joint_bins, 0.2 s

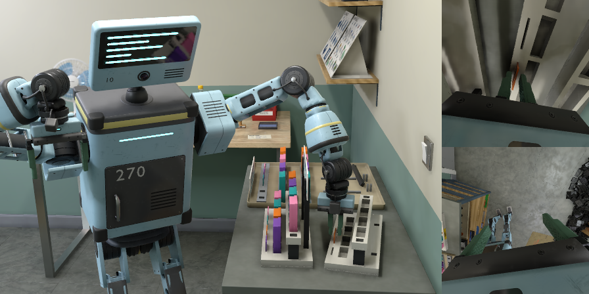R joints 134 56 -84 106 116 -115 57, 380 -299 410, 0 -1 -100, 0 -100 1, 110. L joints -29 136 -14 100 -42 30 -48, 376 531 58, -1 1 -100, 67 74 0, 17. Torso joints 490. Base. Camera 1707 -472 833, -87 40 -28, 42 91 -3

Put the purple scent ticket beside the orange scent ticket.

128 128 128 128 128 128 128 255 146 129 120 133 128 137 126 39 128 128 128 128
